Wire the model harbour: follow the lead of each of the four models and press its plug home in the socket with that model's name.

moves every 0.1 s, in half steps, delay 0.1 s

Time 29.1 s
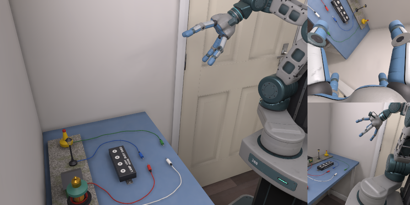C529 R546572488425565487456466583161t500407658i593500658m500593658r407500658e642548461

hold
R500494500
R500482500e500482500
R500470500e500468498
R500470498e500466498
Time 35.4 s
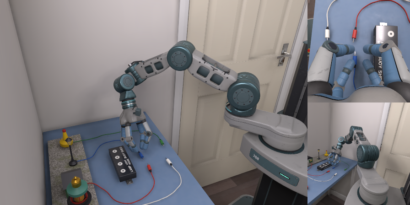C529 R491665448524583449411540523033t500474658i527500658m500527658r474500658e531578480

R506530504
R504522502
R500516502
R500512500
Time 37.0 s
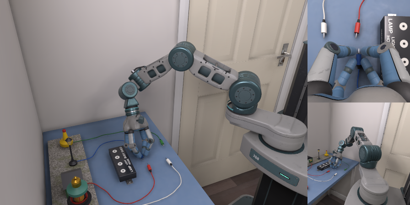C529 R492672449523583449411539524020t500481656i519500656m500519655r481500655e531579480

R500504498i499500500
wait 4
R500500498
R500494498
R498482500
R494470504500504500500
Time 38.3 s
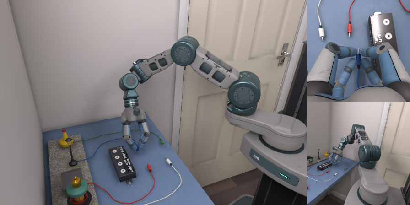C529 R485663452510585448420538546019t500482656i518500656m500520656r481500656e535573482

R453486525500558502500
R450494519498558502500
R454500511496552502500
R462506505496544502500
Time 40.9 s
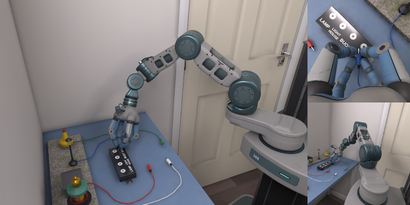C529 R471665455479583448456539581021t500480656i519500656m500520656r480500656e538569482

Ri505500501m500504501r496500501
Ri503500501m500504501r496500501
hold
R502500502496500502500m500504502r496500502
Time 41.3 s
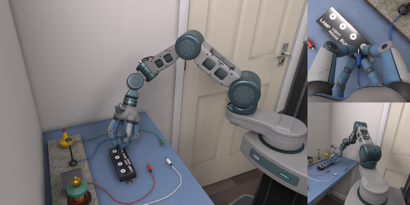C529 R471665455479583448456539581027t500476657i524500657m500522657r478500657e538569482

R502502504492500504500r496500502
R504504510484500506500
R504502514476500509500m500500499r500500499
R504504518470500511500m500499499r501500499
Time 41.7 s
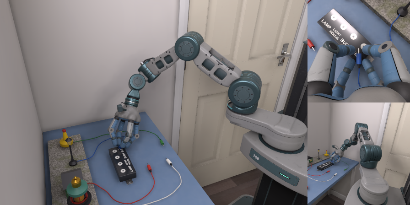C529 R471665457476576440454546576030t500476657i524500657m500525658r475500658e538573488

R506506518470500513500
R506510514472502513500
R506510512476502511500
R504506508486500506500
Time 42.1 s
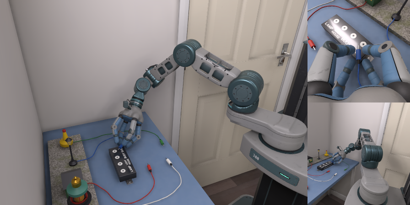C529 R472666460470561427451556567029t500476657i524500657m500524657r476500657e538584498

hold
hold
hold
R498502500t500504500i495500500m500495500r505500500
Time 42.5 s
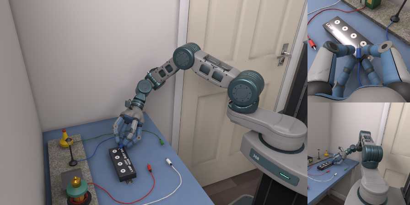C529 R472667460469559425450557565029t500476657i524500657m500524657r476500657e538585499

R498504500500500498500
Rt500504500i495500500m500495500r505500500
R500500502500498500500t500504500i495500500m500495500r505500500
Rt500504500i495500500m500495500r505500500
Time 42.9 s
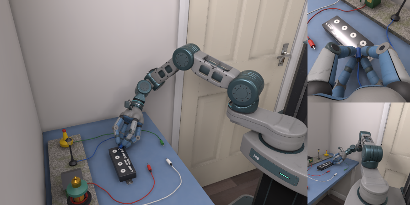C529 R472667460470559425450557565018t500481657i518500657m500519657r481500657e538586499

Rt500504500i495500500m500495500r505500500
Rt500504500i495500500m500495500r505500500
Rt500504500i495500500m500499500r500500499
Rt500504500i495500500m500500499r500500499
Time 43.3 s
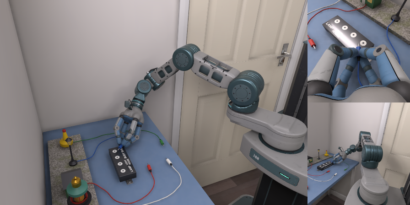C529 R472667460471559425450557565010t500486657i513500658m500515658r484500658e538586499

R500498498t500505500i495500500
R500496498t500503500i499500500
R502492500t500502499i495500497m500493498r506500498
R506482500502498502500t500504497i491500494m500488495r511500495
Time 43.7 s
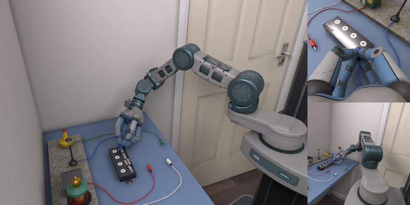C529 R472666460471559425450557565007t500489658i510500658m500515657r484500657e538586499

R512474498506496508500t500506495i488500492m500486493r513500493
R518468492517486522500t500505498i491500496m500490496r509500496
R522466483529474533500t500505498i491500496
R521468475537464541500m500490496r509500496
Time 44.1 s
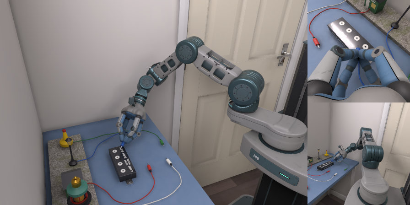C529 R476660459469563429436541565005t500489657i510500657m500514658r485500657e542574496

R519472470539460543500t500506497i489500494m500489494r511500495
R517478468541460541500t500507496i488500493m500487493r512500494e533440457
R517482466541458539500i487500493r513500494
R517484466541456537500
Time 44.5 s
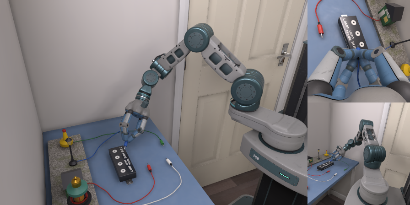C529 R480656452467572439412500548005t500490657i509500657m500513657r486500657e549561487

R513486464543454535500
R511488462543452533500
R511490462543452531500
R509492462543452529500
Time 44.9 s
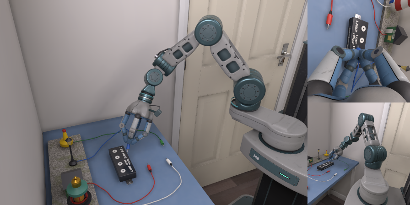C529 R482653445466581452406467510005t500490657i509500657m500513657r486500657e555552477

R507492460543450527500
R507494460543448525500
R505496462543448523500
R501498460542446519500
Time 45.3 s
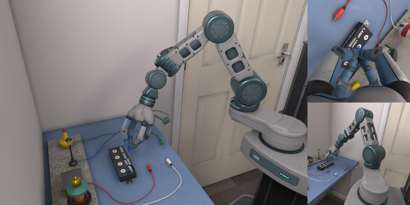C529 R484652437466587465419454464005t500490657i509500657m500513657r486500658e559548467

R497500458542446517500
R493504456540446515500
R491504458540446513500
R485508462538450509500
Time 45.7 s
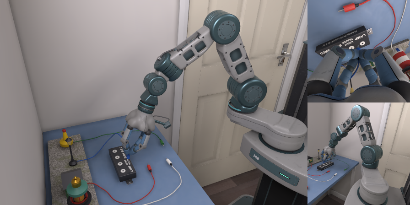C529 R483653429467592478448463423005t500490657i509500657m500513657r486500658e558547457

R479510468530458507500
R477510477518474506500
R482510484508490502500
R488506492t500506497i489500494m500489494r511500494
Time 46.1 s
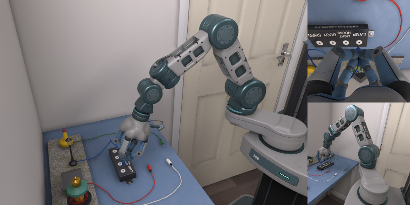C529 R478655424467593486467474409005t500490657i509500657m500513657r486500658e554549450

Rt500505498i491500496m500491496r509500496
R500498500500500502500
Ri491500495
Rm500490495
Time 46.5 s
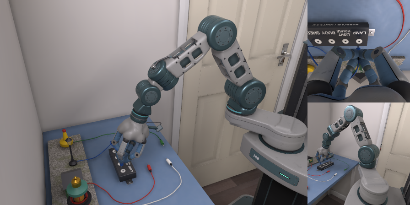C529 R478655423467593486467474409005t500489657i509500658m500513658r485500658e553550450

hold
R502504500498500498500
R506508500496500496500
R506510502496500496500
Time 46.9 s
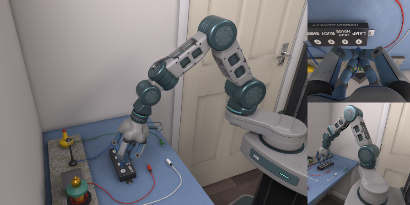C529 R478656423468593484467474409005t500489657i509500657m500513658r485500658e553550450

R504510502498500496500
R500510500
R498510498
R498508500
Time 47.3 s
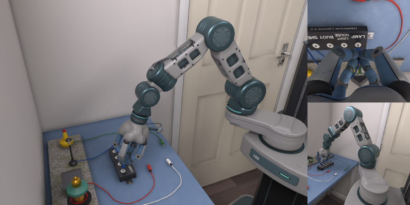C529 R479658423470594484466473410005t500489657i509500657m500513658r485500658e551551450

R500504500
R500504500
hold
R500502500
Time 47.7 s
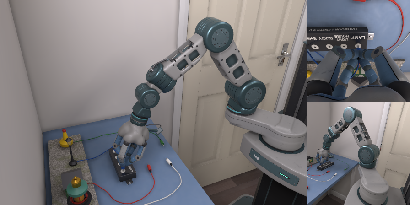C529 R479659423470594484466473410005t500489657i509500657m500513658r485500658e551551450

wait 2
R500504500
R500508500
R500512500
R500514500t500506497i489500495m500489495r511500495
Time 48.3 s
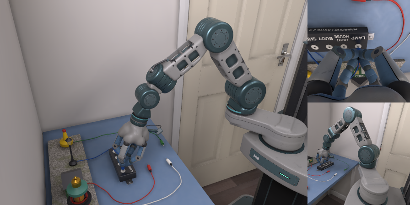C529 R479660423469594484466473410005t500489657i509500657m500513658r485500658e550552450

R502518500t500507496i488500494m500488494r512500494e494512502
R500518500t500508496i487500493m500487493r513500493
R502520502
R502522500
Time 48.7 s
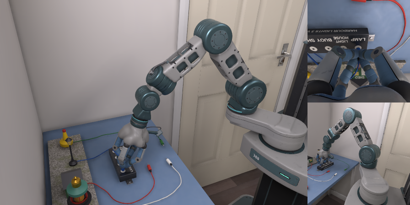C529 R478661423469593483467473410004t500490657i509500657m500513657r486500658e550553450

R502522500
hold
hold
R502510500
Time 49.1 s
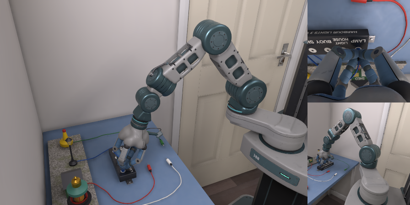C529 R478663423469593483467473410004t500490657i509500657m500513657r486500657e549553450

R502506500
R500502500t500502498i495500496m500493496r507500496
R500500500t500492500i507500499m500505499r496500499
R500498500t500485500i516500500m500512500r489500500
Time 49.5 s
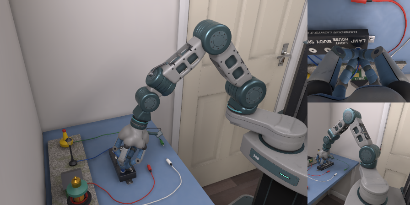C529 R479662423469594484466473410008t500488657i510500657m500514657r484500657e550553450

R500496500t500486501i516500501m500513500r488500500
hold
R500498500m500504500r496500500
hold
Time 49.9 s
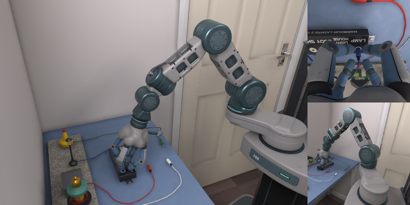C529 R479662423470594484466473410034t500474658i526500658m500526657r473500657e550553450

R500498500
hold
hold
hold
R506486504
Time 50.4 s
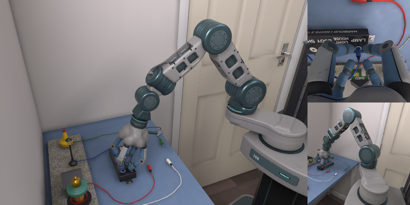C529 R479662423470594484466473410034t500474658i526500658m500526657r473500657e550553450

R514470510498502500500
R527452525494508496500
R537444539488516490500
R539454549480526484500
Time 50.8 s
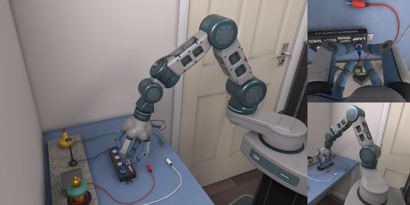C529 R484653428471594481460470413034t500474658i526500658m500526657r473500657e558548456

R537472551473534479500
R535488553471540473500
R533496553471540471500
R531500551471540469500
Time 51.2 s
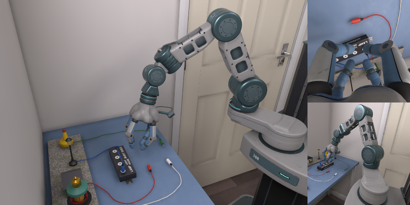C529 R492649438481593470433465434034t500474658i526500658m500526657r473500657e561546466

R529504549473540467500
R529508549475540467500
R529508547477540465500
R529510547479538462500
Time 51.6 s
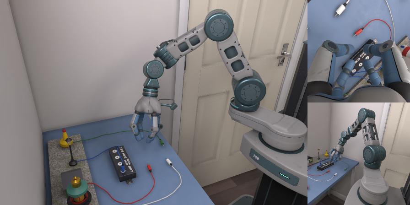C529 R498650448493590457410475464034t500474658i526500658m500526657r473500657e559549475

R529512547481538462500
R529514547481536460500
R529516547483536458500
R527518545485536458500
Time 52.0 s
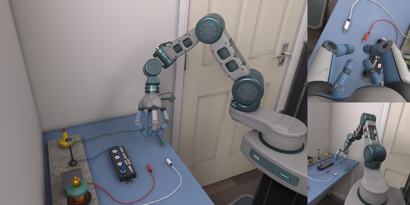C529 R505652458505584446400501492034t500474658i526500658m500526657r473500657e554555486

R527518543487534456500
R527520541487532454500
R527524541489532454500
R523526535493528458500
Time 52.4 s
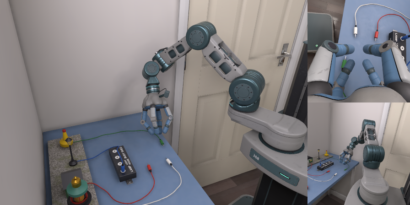C529 R511656467516575436407533515034t500474658i526500658m500526657r473500657e548566496

R521526528495522464500
R512526516495514476500
R506522510498508488500
hold
